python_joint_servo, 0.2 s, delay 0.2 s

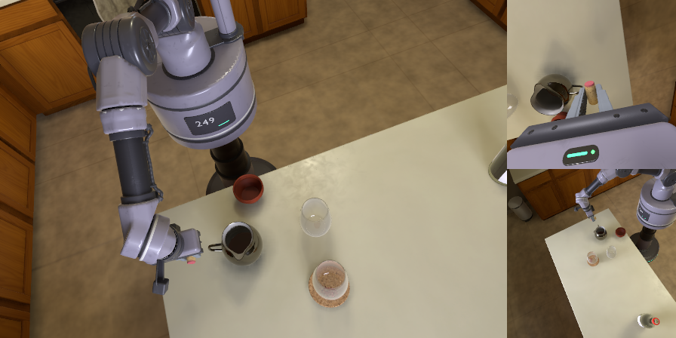R joints 15 59 68 -23 74 152, 550 -148 128, -18 1 -98, -11 -99 1, 22. Torso joints 316. Camera 880 49 918, -53 2 -85, 30 94 -17
arm.servo_j([0.260, 1.033, 1.190, -0.401, 1.298, 2.647])
arm.gripper.move(0.022)
torso.move(0.316)

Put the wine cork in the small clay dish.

arm.servo_j([0.141, 0.839, 1.548, -0.358, 1.155, 2.697])
arm.gripper.move(0.009)
